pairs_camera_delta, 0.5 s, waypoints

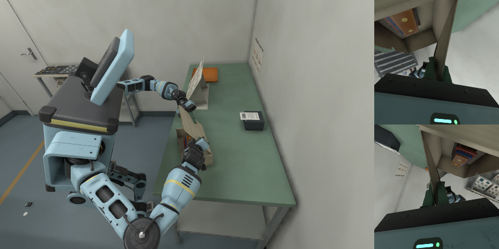R 57 80 890, 15 -30 94, -77 56 30, 9. L 34 -11 1003, 42 81 -41, 77 -55 -31, 11. Base. Camera 802, -8 -76 -64

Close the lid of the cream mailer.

R: position x=+2 y=+0 z=+1 rotation rx=+0.6 ry=+0.7 rz=+0.7 grip=-9 | L: position x=+0 y=+0 z=-1 rotation rx=-0.5 ry=-0.2 rz=-0.1 grip=+58 | base forward=+0 left=+0 turn_left=+0.0
